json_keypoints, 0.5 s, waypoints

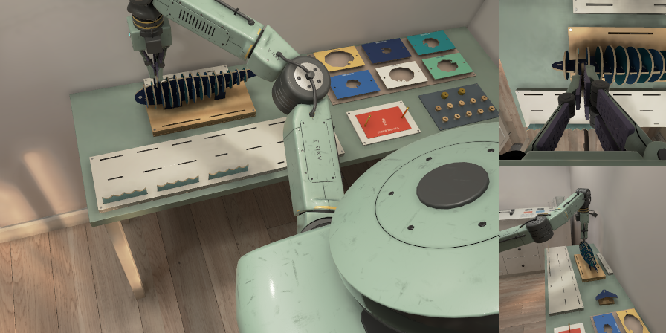R 813 169 156, 0 -1 -100, -1 -100 1, 2. Base. Camera 48 266 971, 47 -24 -85, -31 -94 9
{"arm": {"points": [812.8, 169.5, 275.6, 813.3, 179.8, 155.5, 813.2, 157.4, 155.7]}, "base": [0.0, 0.0, 0.000]}

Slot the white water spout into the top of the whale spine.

{"arm": {"points": [813.5, 169.0, 274.9, 813.9, 200.5, 154.7, 813.4, 135.9, 155.1]}}
